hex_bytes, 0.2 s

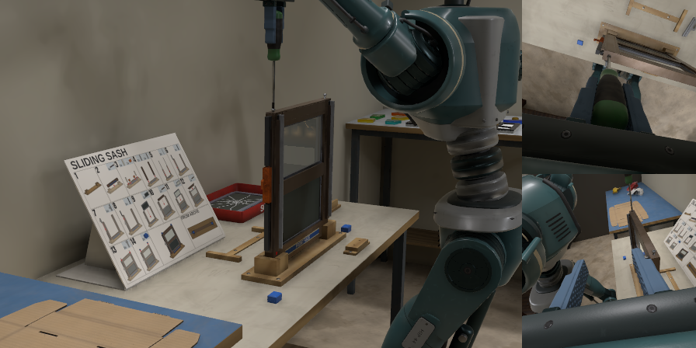R 303 75 1844, -43 21 -87, -90 0 45, 56. L 27 39 1504, -1 100 -1, 39 1 92, 29. Base. Camera 558, 0 21 98, 100 0 0

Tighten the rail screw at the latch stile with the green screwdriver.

8008008008008008007E47FE7F78087FD80AD7FFF0800800800
